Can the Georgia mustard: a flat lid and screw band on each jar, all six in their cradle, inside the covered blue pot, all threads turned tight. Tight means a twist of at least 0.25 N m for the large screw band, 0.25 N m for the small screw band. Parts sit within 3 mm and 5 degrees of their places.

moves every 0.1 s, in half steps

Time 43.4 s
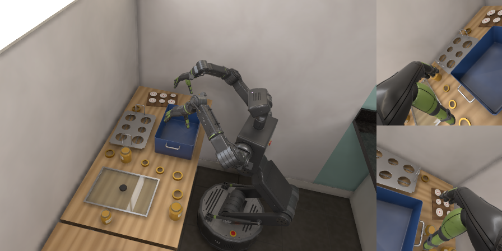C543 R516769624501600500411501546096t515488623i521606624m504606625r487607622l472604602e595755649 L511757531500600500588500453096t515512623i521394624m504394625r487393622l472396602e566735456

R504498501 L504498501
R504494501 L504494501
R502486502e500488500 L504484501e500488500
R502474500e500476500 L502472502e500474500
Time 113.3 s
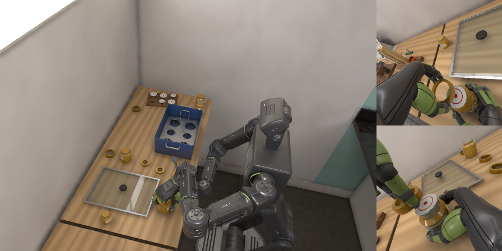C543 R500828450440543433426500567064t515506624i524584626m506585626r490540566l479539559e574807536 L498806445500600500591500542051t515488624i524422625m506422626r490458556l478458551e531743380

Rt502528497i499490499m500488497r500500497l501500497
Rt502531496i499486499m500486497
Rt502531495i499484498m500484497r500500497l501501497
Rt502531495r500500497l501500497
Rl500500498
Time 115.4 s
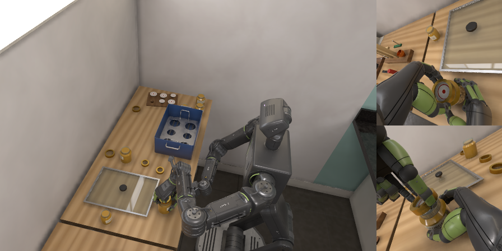C543 R500828450440543433426500567061t515508625i524584625m506584625r490543556l478541551e574808536 L499811450512599506590487542051t515488624i523422625m506422626r490457556l478458551e529745384

L507506505490500521500
L505506503493500516500
L504506501496500509500
hold
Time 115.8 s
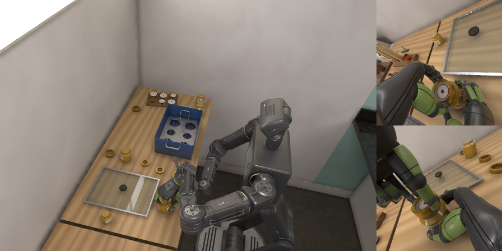C543 R501828450440543433426500567061t515508625i524584625m506584625r490543556l478541551e574808537 L499813450500600501590500543051t515489624i523422625m506423626r490457556l478458551e528746387

hold
L500500502500500500500
hold
L500502502500504500500
L500502502500522500500
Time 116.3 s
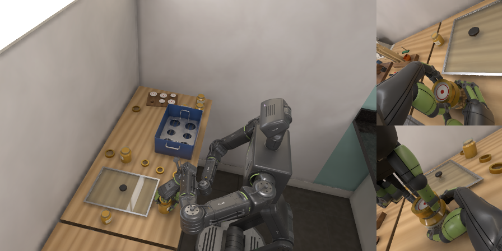C543 R500828450440543433426500567061t515508625i524584625m506584625r490543556l478541551e573808536 L499813450499600500591501542051t515489624i523422625m506423626r490457556l478458551e528747386

L502502502500546498500e518490461
L502502502500572498500
L502502502500590498500
L504502501500600498500e550490426
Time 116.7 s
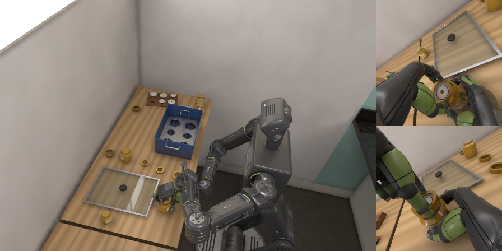C543 R501828450440543433426500567061t515508625i524584625m506584625r490543556l478541551e574808536 L499813450500600500600500496051t515489624i523423625m506423626r490457556l478458551e534745375

L504504501500604500500e548480437
L502504502502594500500t501468493i499516497m501516495
L502504500502578498500e525476472
L502504500500570498500
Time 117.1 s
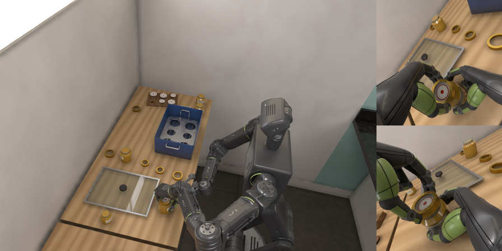C543 R501828450440543433425500567061t515507625i524583625m506584625r490543556l478541551e574807536 L499813450500600500576500435051t515489624i524423625m507423625r490457556l478458551e541740366

L502502500500566500500
L502502500500560500500
L502502500500556500500e494494510
L500502500500556500500
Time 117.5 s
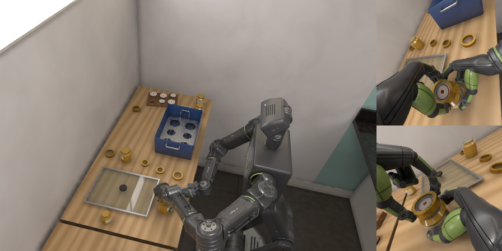C543 R501828450440543433425500567061t515507625i524583625m506583625r490543556l478541551e574808536 L500813450499600500540500408051t515489624i524423625m507423625r490457556l478458551e541737366

L500502498500564498500
L500504498500572498500
L500504498500578500500
L500502498500588500500e463528547
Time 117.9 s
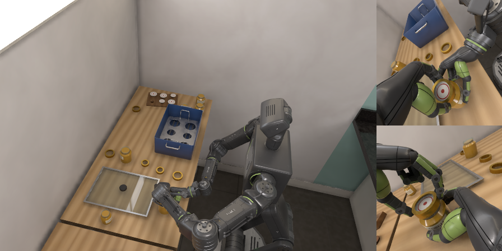C543 R501828450440543433426500567061t515507625i524583625m506584625r490543556l478541551e574808536 L500813450500600500491500400051t516489624i524422625m507423625r490457556l478458551e538744370

Rt501533495i498486499m500486497 L500502498498602500500
L500502498498610500500e450514582
L500502498498612500500
L500502498498612500500
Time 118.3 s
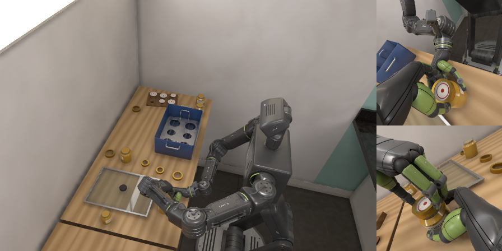C543 R500828450440543433426500567061t515507625i523583625m506584625r490543556l478541551e574807536 L500813450499600500424500435051t516488624i524422625m507422625r490457556l478458551e528747385

L498502498498610500500e464506598
L498502498498610500500
L498500498498610500500e481490582
L498500498498602500500
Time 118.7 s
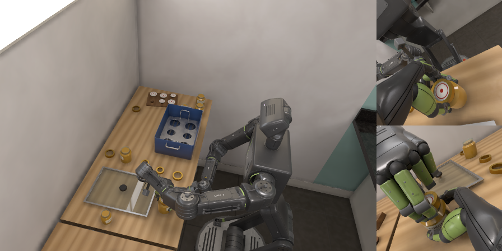C543 R500828450439543433426500567061t515508625i523584625m506584625r490543556l478541551e573808536 L500813451500600500401500510051t514488624i524422625m507422625r490457556l478458551e523747403

L498500498498590500500
L498500498500568500500
L498500498500548502500t504469494m499517496e498490519
L498500498500528502500
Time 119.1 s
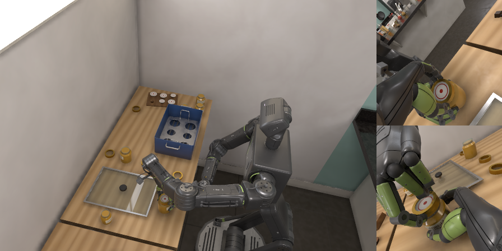C543 R500828451440543433426500567061t515508625i523584626m506584625r490543556l478541551e574808536 L500813450500600500419500558051t513488624i524422625m507422625r490457556l478458551e522746410

hold
hold
L502498500500500500500
hold
hold
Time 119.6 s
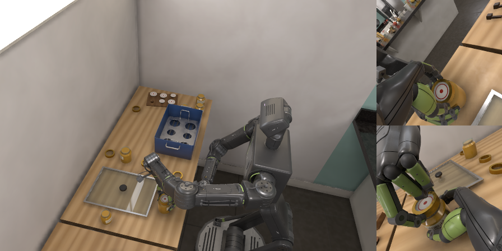C543 R500828450440543433426500567061t515508625i523584626m506584625r490543556l478541551e574807536 L500813450501600499422501562051t514488624i524422625m506422625r490457556l478458551e522745411

Lt505469494
L502498502500500500500
hold
Rt500531494i499484498m501484497
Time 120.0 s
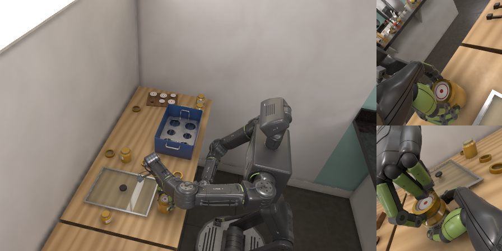C543 R500828450440543433425500567061t515508625i523584626m506584625r490543556l478541551e574807536 L500813450501600499422501562051t515488624i524422625m506422625r490457556l478458551e521745411

hold
hold
L498500498t502482498i499509499m500510498
L496500499503500503500t500498500i500501500m500501500
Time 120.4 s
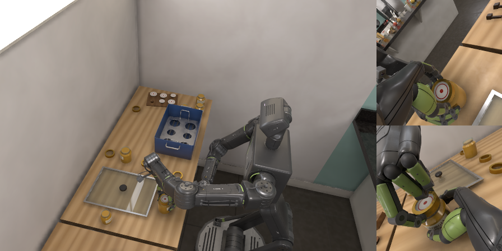C543 R500828450440543433426500567061t515508624i524584625m507584625r490543556l478541551e574807536 L500813450501600499422501562052t515489624i524422625m506422625r490457556l478458551e521745411

Lt500502500i500498500m500498500
L498502498500496502500t500504500i500496500m500496500
L498502500500482500500t501508500i500492500m500492500r500501502l500501501
L500498502502464500500t500506500i500492500m500492500r500503503l500502504
